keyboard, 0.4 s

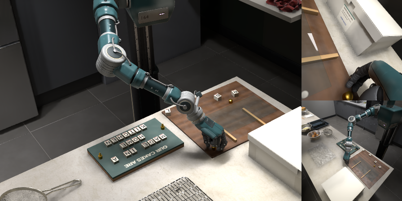R 160 1240 1459, 0 100 0, 93 0 -38, 28, tips 15 25 124, 23 69 125, 6 69 125, -10 40 64, -22 40 57. Base. Camera 1268, -4 57 82, 100 7 0

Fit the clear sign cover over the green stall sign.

> r39 ring 0 0 2 little 0 0 2
